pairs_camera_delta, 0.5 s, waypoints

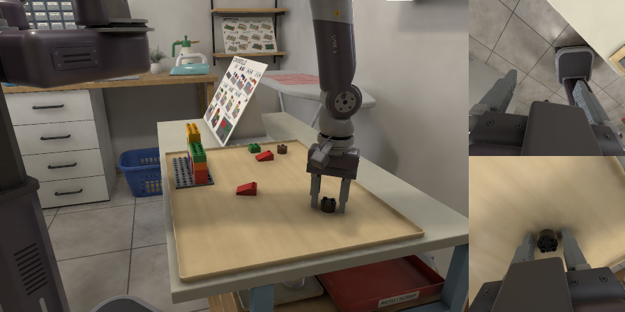R 199 99 668, 1 93 37, 92 14 -37, 46. L -409 -363 1072, 1 93 36, 68 26 -69, 94. Base. Camera 362, -2 -93 -37

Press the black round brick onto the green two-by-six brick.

R: position x=+1 y=-1 z=+0 rotation rx=+0.0 ry=+0.0 rz=+0.1 grip=-27 | L: position x=+0 y=+0 z=+0 | base forward=+0 left=+0 turn_left=+0.0
